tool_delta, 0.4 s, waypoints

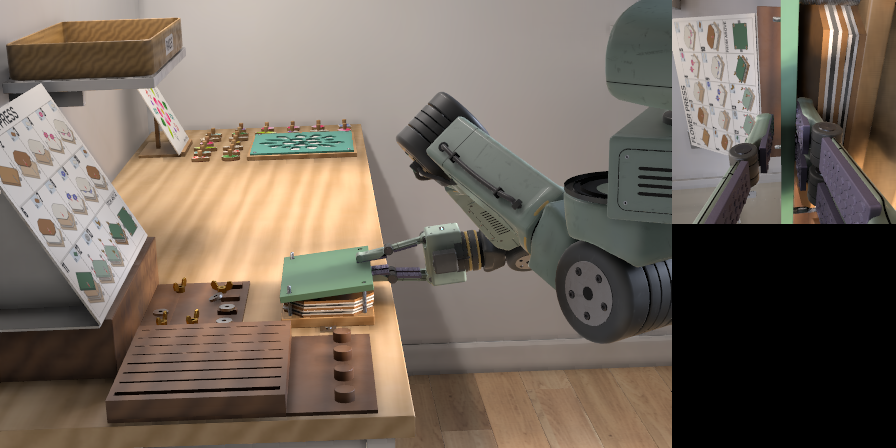R 33 529 1672, -99 11 0, 11 99 0, 16. Base. Camera 587, -1 27 96, 100 3 0

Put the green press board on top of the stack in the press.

R500499477500500500499 B500500500
